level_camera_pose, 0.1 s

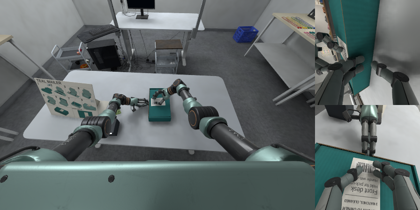R -19 687 483, -71 71 -1, -21 -20 96, 22, tips 0 -19 145, 12 20 147, -12 20 146. L -95 736 480, 81 55 21, -56 83 -1, 14, tips 0 16 145, 12 -15 146, -12 -15 146. Base. Head 0 57. Camera 773, 0 84 54, 100 0 0
R495672371429571499479480596022t500500500i500500500m500500500 L476684370581555521444583499014t500500500i500500500m500500500 B500500500 E500500

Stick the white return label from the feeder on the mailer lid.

R491673371429571499479480596027t500496502i500501500m500500501 Lm500501500
